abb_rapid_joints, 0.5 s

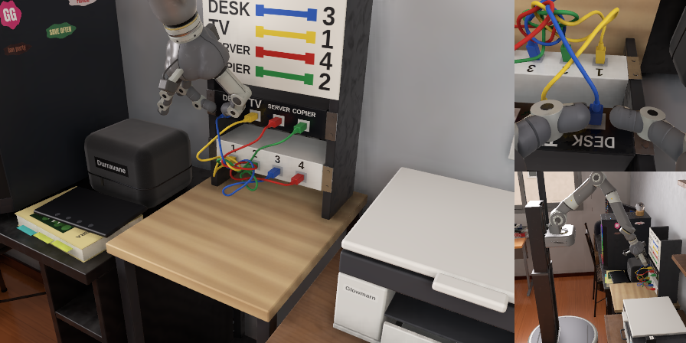R joints -2 43 -27 112 -83 -27 -2, 651 -182 194, 45 -3 -89, -1 100 -3, 17, tips 0 -21 158, 30 119 161, 0 19 160, -30 118 162. Torso joints 911. Camera -58 -725 495, 76 49 -44, 54 -84 0
MoveAbsJ [-2.0,43.5,-27.2,111.9,-83.2,-26.7,-2.4], vmax, fine, tool0;
g_MoveTo 16.9;
Set_thumb [0.0,-21.3,158.1];
Set_index [30.3,119.2,161.4];
Set_middle [0.0,18.8,160.4];
Set_ring [-30.3,117.9,162.4];
Set_torso [911.3];

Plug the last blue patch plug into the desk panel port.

MoveAbsJ [-3.6,38.8,-36.3,110.0,-105.7,-40.6,23.1], vmax, fine, tool0;
g_MoveTo 23.7;
Set_thumb [0.0,-24.3,158.1];
Set_index [30.3,124.2,157.4];
Set_middle [0.0,22.8,160.4];
Set_ring [-30.3,124.9,157.0];
